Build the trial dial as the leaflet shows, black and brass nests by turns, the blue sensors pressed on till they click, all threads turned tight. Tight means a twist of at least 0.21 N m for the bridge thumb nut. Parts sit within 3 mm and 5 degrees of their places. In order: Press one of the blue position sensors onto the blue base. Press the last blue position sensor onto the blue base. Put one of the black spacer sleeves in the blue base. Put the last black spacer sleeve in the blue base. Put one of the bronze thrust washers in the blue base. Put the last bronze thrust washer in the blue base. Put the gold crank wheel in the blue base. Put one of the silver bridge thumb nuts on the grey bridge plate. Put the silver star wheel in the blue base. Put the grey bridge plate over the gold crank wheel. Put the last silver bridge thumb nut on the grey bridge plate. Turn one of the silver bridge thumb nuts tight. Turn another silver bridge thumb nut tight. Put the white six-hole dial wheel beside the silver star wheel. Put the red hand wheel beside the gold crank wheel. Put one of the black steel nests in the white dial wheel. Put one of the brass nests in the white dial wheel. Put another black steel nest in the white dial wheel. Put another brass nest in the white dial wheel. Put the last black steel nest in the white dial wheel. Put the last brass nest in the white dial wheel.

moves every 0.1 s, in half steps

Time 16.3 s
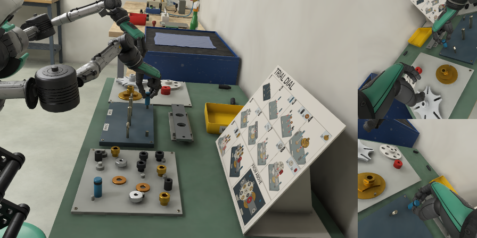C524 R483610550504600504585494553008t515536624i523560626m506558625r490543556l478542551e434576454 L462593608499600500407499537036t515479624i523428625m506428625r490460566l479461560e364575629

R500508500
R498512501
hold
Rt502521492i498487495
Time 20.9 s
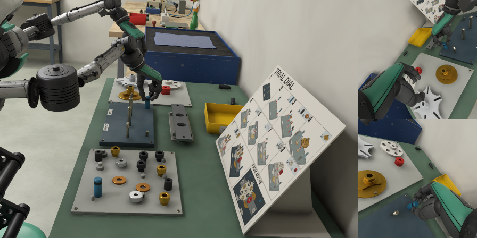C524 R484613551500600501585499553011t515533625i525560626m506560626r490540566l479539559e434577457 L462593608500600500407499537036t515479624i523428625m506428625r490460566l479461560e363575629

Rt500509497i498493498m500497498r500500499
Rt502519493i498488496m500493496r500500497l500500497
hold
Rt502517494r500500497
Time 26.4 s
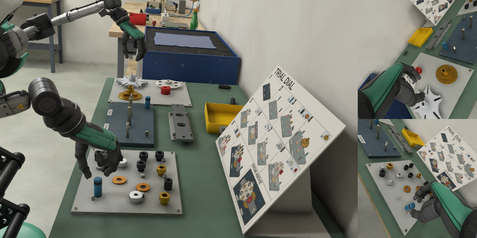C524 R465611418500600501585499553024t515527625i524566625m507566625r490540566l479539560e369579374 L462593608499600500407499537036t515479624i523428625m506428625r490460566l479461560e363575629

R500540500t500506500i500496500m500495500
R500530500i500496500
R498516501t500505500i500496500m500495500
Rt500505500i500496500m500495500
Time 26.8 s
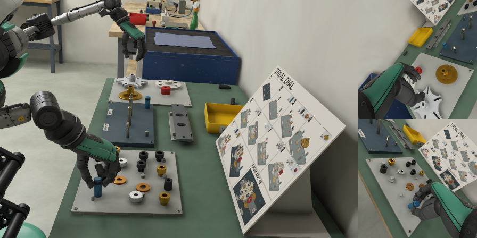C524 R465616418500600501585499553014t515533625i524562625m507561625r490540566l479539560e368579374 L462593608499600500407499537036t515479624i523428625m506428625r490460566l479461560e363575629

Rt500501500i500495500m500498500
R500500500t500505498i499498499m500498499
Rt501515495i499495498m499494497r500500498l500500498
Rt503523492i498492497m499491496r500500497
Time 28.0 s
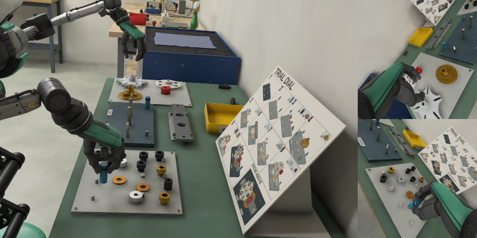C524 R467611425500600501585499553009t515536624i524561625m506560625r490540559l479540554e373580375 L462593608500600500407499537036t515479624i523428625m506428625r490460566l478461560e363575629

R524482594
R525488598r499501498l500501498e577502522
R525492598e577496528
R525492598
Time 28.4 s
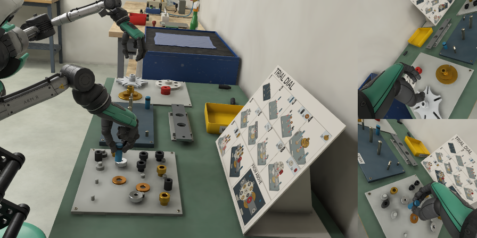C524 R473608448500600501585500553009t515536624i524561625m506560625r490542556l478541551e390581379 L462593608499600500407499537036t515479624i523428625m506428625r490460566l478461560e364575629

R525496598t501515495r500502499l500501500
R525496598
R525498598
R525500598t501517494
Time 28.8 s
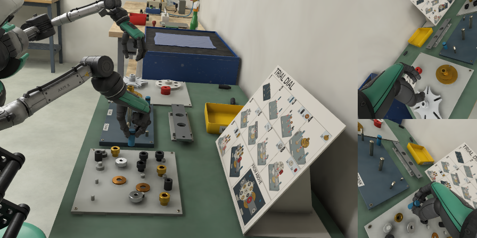C524 R479608469500600501585500553009t515536624i524560625m506560625r490543556l478542551e407581389 L462593608500600500407499537036t515479624i523428625m506428625r490460566l478461560e364575629

R527500599e566492562
R527500597t502519493i498490497m499490496
R523502592t502521492i498489496m499489495
R518508576t502522491i498488495
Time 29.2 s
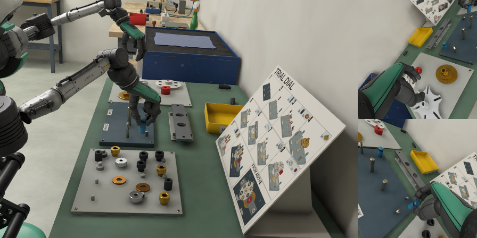C524 R485608489500600500585500553009t515536624i524560625m505559625r490543556l478542551e420580403 L462593608499600500407499537036t515479624i523428625m506428625r490460566l478461560e363575629

R514508553
R509504526t502519493i498490497m500491496
Rt501515495i499492498m500493497
hold
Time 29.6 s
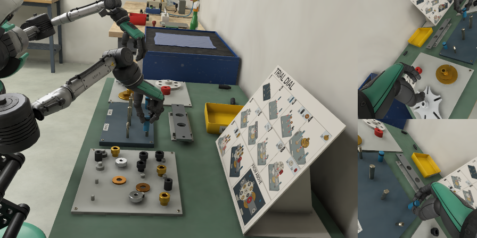C524 R486609495500600500585500553009t515536624i524560625m506559625r490543556l478542551e424580409 L462593608499600500407499537036t515479624i523428625m506428625r490460566l479461560e363575629

R499500498502500499500
Ri498492497
hold
hold
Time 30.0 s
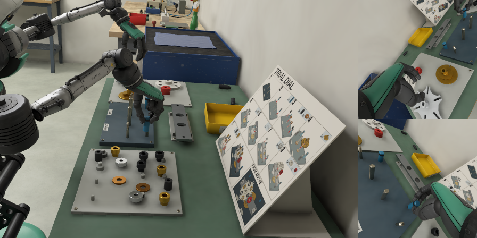C524 R486609494500600501585499553009t515535624i524560625m506559625r490543556l478542551e424580409 L462593608499600500407499537036t515479624i523428625m506428625r490460566l478461560e363575629

R500502500503502495500
R502506499505502491500
hold
R500504500
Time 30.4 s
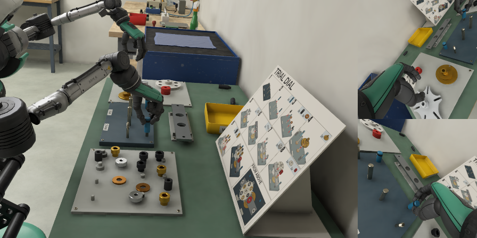C524 R487610494505600503585494552009t515535624i524560625m506559625r490543556l478542551e423582407 L462593608499600500407499537036t515479624i523428625m506428625r490460566l478461560e363575629

R498508501
R498512501
hold
hold
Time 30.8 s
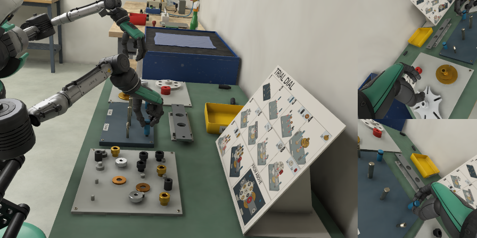C524 R487612495504600503585494552009t515535624i524560625m506559625r490543556l478542551e423582407 L462593608499600500407499537036t515479624i523428625m506428625r490460566l478461560e363575629

hold
R499506498t501508498i499496499m500496499
R499514498t499500500i500499500m500499500
Rt500499500i500501500m500501500
Rt500499500i500502500m500502500
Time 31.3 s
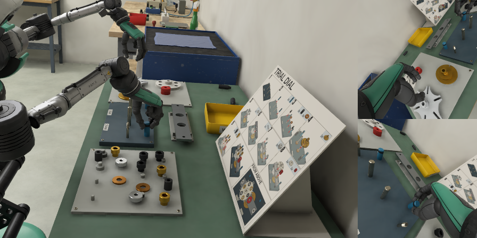C524 R487614494505600503585494552011t514534625i524561626m506560626r490543556l478542551e423583407 L462593608499600500407499537036t515479624i523428625m506428625r490460566l478461560e363575629

R500500500t500499500i500502500m500502500
R500498500t500498500i500503500m500503500
R503488503497500505500t500495500i500504500m500504500r500498504l501498502
R507476505495500509500i500502500l500499503e514478520
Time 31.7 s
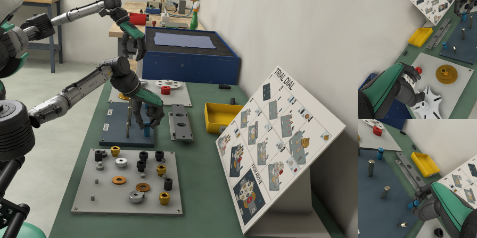C524 R487614494504600503585495552016t514532625i524564625m506563626r490543556l478542551e423583408 L462593608499600500407499537036t515479624i523428625m506428625r490460566l479461560e363575629

R508472507495498507500t501497500m501502500r500498507l501498505
R511476507l500499504
R518486509500500500500r500500504
R522500508r500500502l500500502
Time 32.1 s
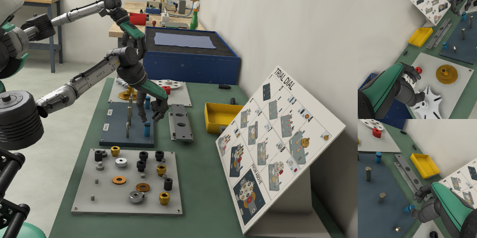C524 R490609496500600500585500553022t515528625i524565626m506566626r490541563l478540557e426579412 L462593608500600500407499537036t515479624i523428625m506428625r490460566l478461560e364575629

R516510507r500500502
R505516503r500500502l501500502
R500522500
R500530500t500503500
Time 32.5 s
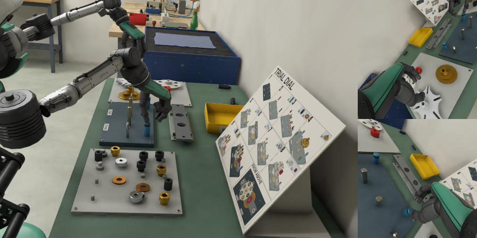C524 R491609497500600501585499553024t515526625i524565626m506566626r490541566l479540559e427580413 L462593608500600500407500537036t515479624i523428625m506428625r490460566l478461560e364575629

R503536500t500503500
R503540500
Rt501504500
R504538499
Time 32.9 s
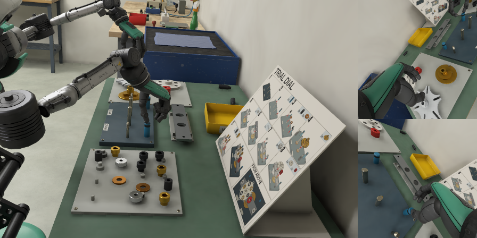C524 R491609497500600501585500553023t514527624i524565626m506566626r490541566l479540559e427580414 L461593608500600500407500537036t515479624i523428625m506428625r490460566l479461560e364575629

R504526499
R504512499t502502500i500502500m500501500
R500502497
R491494495
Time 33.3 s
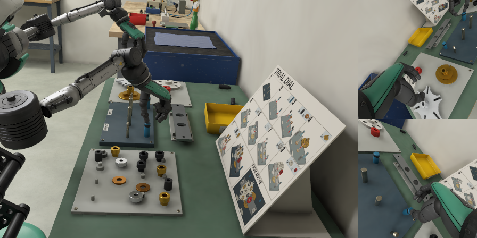C524 R491609497499600500585501553024t515527625i524567626m507567626r490541566l479540559e427580414 L462594608499600500407499537036t515479624i523428625m506428625r490460566l479461560e364576629

R478494489t501502499
R471496487t500500499
R481508492t499498500
R496516498t499501501i500497500m500496500e495500494
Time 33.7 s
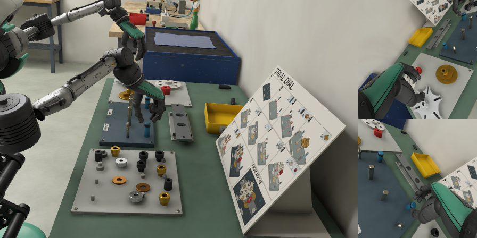C524 R487610495500600500585500553024t515528624i524567626m507566626r490541566l479540559e425580410 L462593608500600500407500537036t515479624i523428625m506428625r490460566l479461560e364575629

R503520500t499503501i500494500m500494500
R503518500t500505500m500494500
R500516500t500506500i500494500m500494500
R500508500t500506500i500494500m500494500
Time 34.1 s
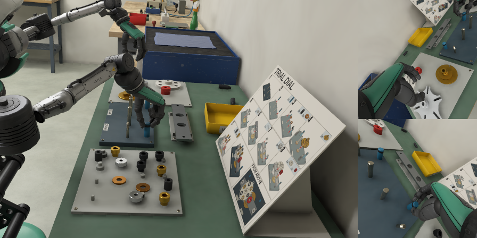C524 R488613495500600500585500553012t515532625i524560626m507559626r490541566l479540559e424581409 L462593608499600500407499537036t515479624i523428625m506428625r490460566l479461560e363575629

Rt500500499i500494500m500499500
Rt500506498i499497499m500497498
Rt501516495i498494497m499492496r500500498l500500498
Rt503524491i497490495m499488494r500500497
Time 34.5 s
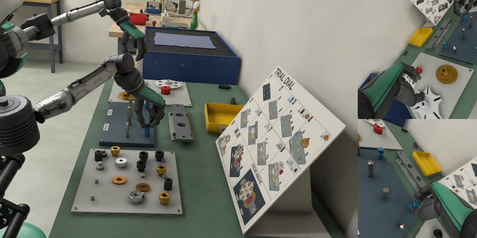C524 R488613495500600500585500553010t515533624i524558626m506558625r490541566l479540559e424581409 L462593608499600500407499537036t515479624i523428625m506428625r490460566l479461560e363575629

Rt502519494i498492497m499491496r500500497l501500497
Rr500500497
R500496500t502517494r500500497l501501498
R500492500r500500497l500500498
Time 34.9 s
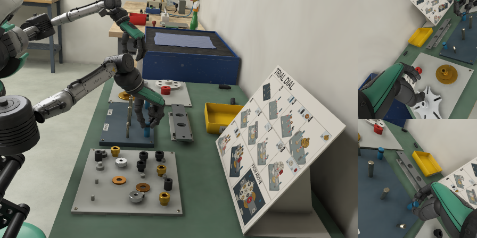C524 R487613495500600500585500553009t514534624i524558625m506558625r490541561l479540555e424581409 L462593608499600500407499537036t515479624i523428625m506428625r490460566l479461560e363575629

hold
Rt503520493i498491496m500490495r500500497l500500498
Rt503522492i498490496m500489495l500501498
Rt503524490i498488495m500488494r500501497l500501498
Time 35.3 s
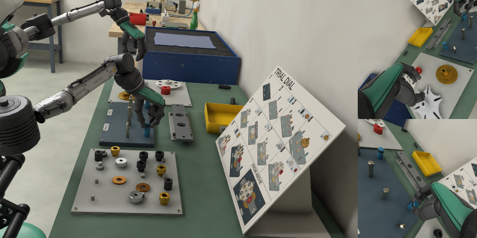C524 R487613495500600500585500553009t515534624i524558625m506558625r490541558l479541552e424581410 L462593608499600500407499537036t515479624i523428625m506428625r490460566l479461560e363575629

Rt502519494i498491497m500491496r500501499
R498496501t501506498i499497499m500497499r500500501l500500501
R498498501t500499500i499501500m499500500
Rt500499500i500501500m499501500l500499501
Rt500499500i500502500m500502500
Rt500498500i500502500m500503500
R499496498t500495500i500506500m500507500r500500501l501500501
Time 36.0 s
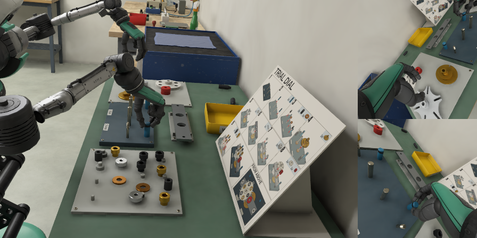C524 R487613495500600501585500553015t515531625i524561625m506561626r490541559l478540553e424581410 L462593608499600500407499537036t515479624i523428625m506428625r490460566l478461560e363575629

R501482494r500500502l501499502
R503466485t501500500i500501500m500501500l501498503
R512466454t500498500i500503500m500502500r500500502
R519476425m500502499r500500502l500500502
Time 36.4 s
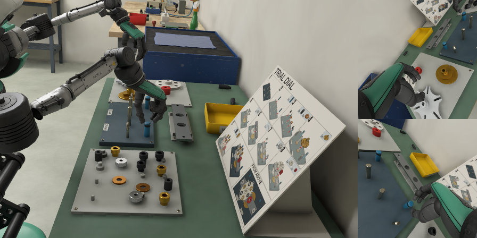C524 R488608493500600501585500553022t515528625i524565625m506565626r491541561l479538556e423580408 L462593608499600500407499537036t515479624i523428625m506428625r490460566l478461560e363575629

R525488407t500498500l500500502
R527494403r499500502e468498457
R527498403l500500502
R527500406r500500502
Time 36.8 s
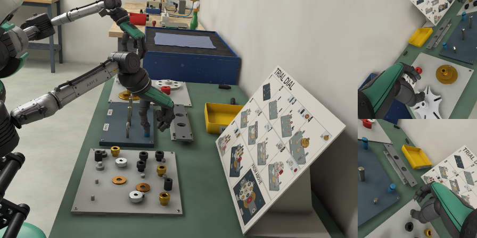C524 R494606471500600501585500553027t515526625i524568625m506568625r490540563l479538558e416580399 L462593608500600500407499537036t515479624i523428625m506428625r490460566l478461560e363575629

R526504405r500500502l500501501
R527504403r500500502l500501501
R527506403
R527510406
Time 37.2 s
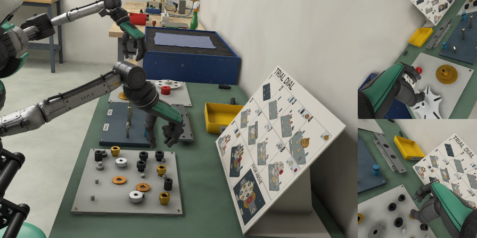C524 R499607453500600501585500553027t515526625i524568625m506568625r490540566l478539559e411582393 L462593608499600500407499537036t515479624i523428625m506428625r490460566l478461560e363575629

R525514407e482500484
R523522414
R517526435
R511530460
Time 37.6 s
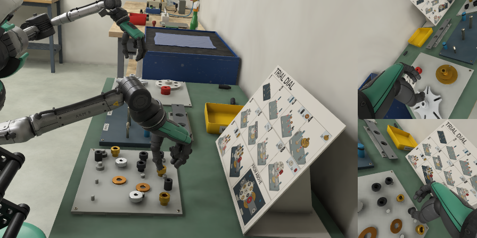C524 R504611432500600501585500553027t515526625i524568625m506568625r490540566l478539560e408583390 L462593608499600500407499537036t515479624i523428625m506428625r490460566l478461560e363575629

R505518481
hold
R500498500
hold
R501502502
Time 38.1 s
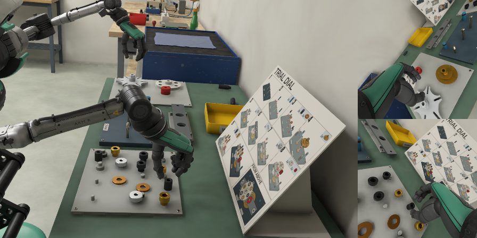C524 R505614430500600501585500553027t515526625i524568625m506568625r490540566l478539560e408584390 L462593608500600500407499537036t515479624i523428625m506428625r490460566l478461560e363575629

R501514502
R500528500t500504500i500497500m500498500
R497532500t500506500i500495500m500496500
R498526501t500506500i500495500m500496500
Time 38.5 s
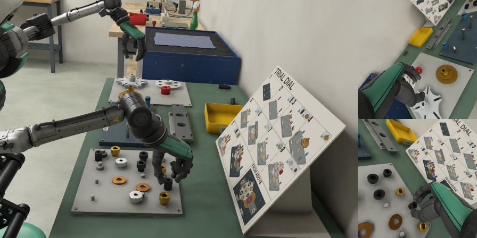C524 R505619430500600501585500553021t515529625i524565626m506566625r490540566l478539560e407585390 L462593608499600500407499537036t515479624i523428625m506428625r490460566l478461560e363575629

R500512500t500506500i500494500m500496500
R500504500t500505500i500495500m500496500
Rt500500499m500496500
Rt501507498i499497499m500498499
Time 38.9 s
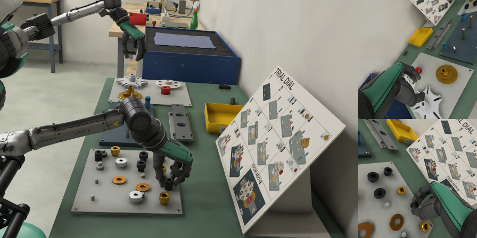C524 R505620430500600501585500553014t515532625i524561626m506562625r490540566l478539560e407586390 L462593608499600500407499537036t515479624i523428625m506428625r490460566l478461560e363575629

Rt502517494i498494497m500495497r500500498l501500498
Rt503525491i498490496m500492496r500500497
Rt503524491i498488496m500490496r500500497l501500497
Rt502523491r500500497
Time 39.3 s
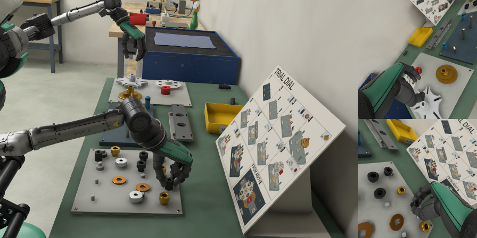C524 R505620430500600501585500553011t515535624i524561625m506562625r490540563l479539557e407586390 L462593608499600500407499537036t515479624i523428625m506428625r490460566l478461560e363575629

R500498500t502522491r500500497l501500497
R500486500m500489495r500500497
R497472505r500500497l500500498
R492452525i497488495r500501497l500500498
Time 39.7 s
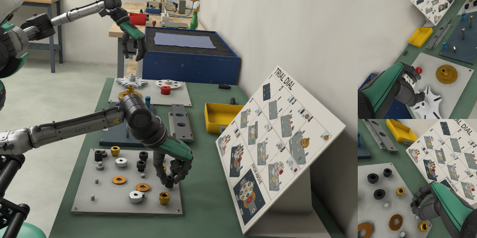C524 R505618430500600501585500553010t515536624i524560626m507562625r490540560l479539554e407585390 L462593608499600500407499537036t515479624i523428625m506428625r490460566l479461560e363575629

R485438548
R477440573r500501498l500501498e513476510
R472452590
R470464599
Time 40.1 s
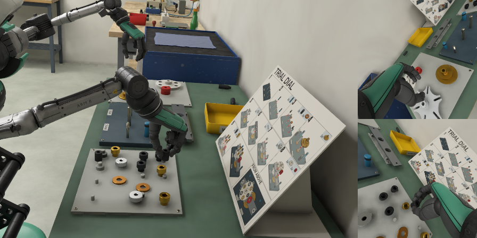C524 R501606445500600500585500553010t514535624i524560625m507562625r490541557l479540552e410581392 L462593608499600500407499537036t515479624i523428625m506428625r490460566l478461560e364575629

R468472603i498489496r499501499l500501499
R466478605
R466482605e527486530
R466486605e532484536
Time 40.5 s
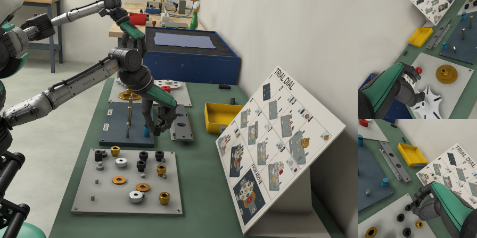C524 R494601467500600500585500553010t514535624i524560625m507562625r490542556l478541551e416579398 L462593608499600500407499537036t515479624i523428625m506428625r490460566l479461560e364575629

R468488606e534488542
R468492606e535486549
R468490606
R465494606
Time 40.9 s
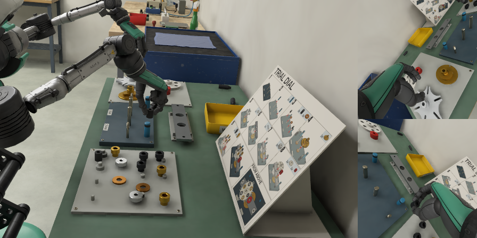C524 R487599490500600500585500553010t514535624i524560625m507562625r490542556l478541551e423575408 L462593608500600500407499537036t515479624i523428625m506428625r490460566l479461560e363575629

R466498605t504522491r500501499l500501500
R469496605
R468498606e528482573
R465498606e525480578
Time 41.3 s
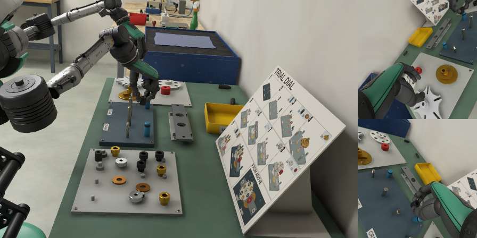C524 R481599513500600500585500553010t515536624i524560625m507562625r490543556l478542551e430573423 L462593608499600500407499537036t515479624i523428625m506428625r490460566l479461560e363575629

R465498606e520484582
R466500605e515488585
R466504605e511490589
R466510605e505492589
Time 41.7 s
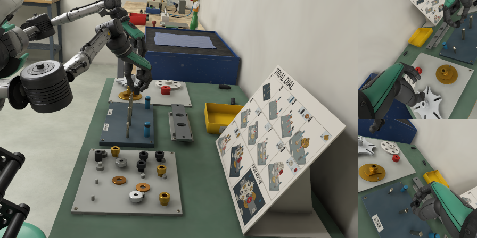C524 R474599535500600500585500553010t515536624i524560625m507562625r490543556l478542551e433570441 L462593608499600500407499537036t515479624i523428625m506428625r490460566l479461560e364575629

R468514600
R475520580t504521492m499488494
R482524554
R492516525
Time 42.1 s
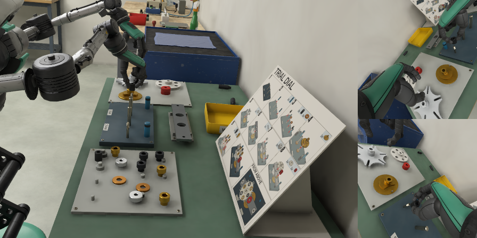C524 R468603553500600500585500553010t515535624i524560625m506562625r490543556l478542551e433570456 L462593608499600500407499537036t515479624i523428625m506428625r490460566l479461560e364575629

R498504507
hold
hold
R499504498504500499500
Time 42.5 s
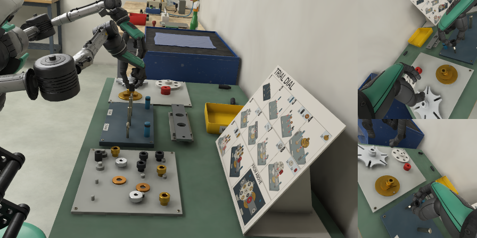C524 R468604554500600501585499553010t515535624i524560625m506562624r490543556l478542551e433571457 L462593608499600500407499537036t515479624i523428625m506428625r490460566l479461560e364575629

R497508497506500498500
R499514496
R499516498
R500510500
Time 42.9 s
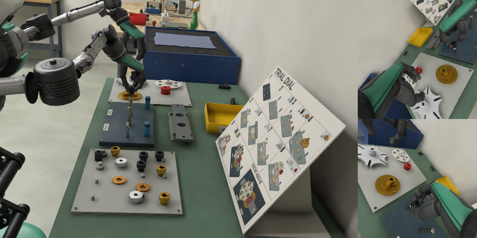C524 R468607553501600503585497553010t515535624i524560625m506562624r490543556l478542551e434573455 L462593608499600500407499537036t515479624i523428625m506428625r490460566l478461560e364575629

hold
hold
hold
hold
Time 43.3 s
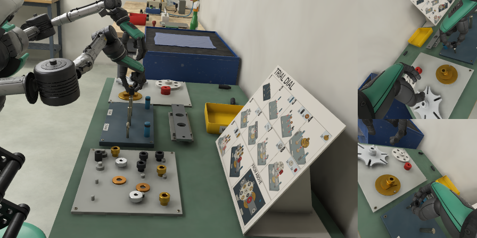C524 R468607554501600503585498553010t515535624i524560625m506562624r490543556l478542551e434573455 L462593608499600500407499537036t515479624i523428625m506428625r490460566l479461560e364575629

R500518500
R500536500
R499544498e502514496
R497542500t502516494i498492497m500491496
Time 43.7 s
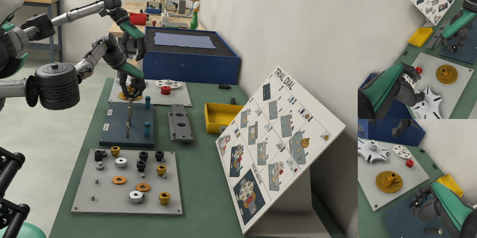C524 R468614554501600503585497553010t516535624i524560625m506562624r490543556l478542551e434575455 L462593608499600500407499537036t515479624i523428625m506428625r490460566l479461560e364575629

R497534500t501506498i499497499m500497499
R499524498t500499500i500501500m500501500
R500510500t500498500
Rt500498500i500501500m500501500
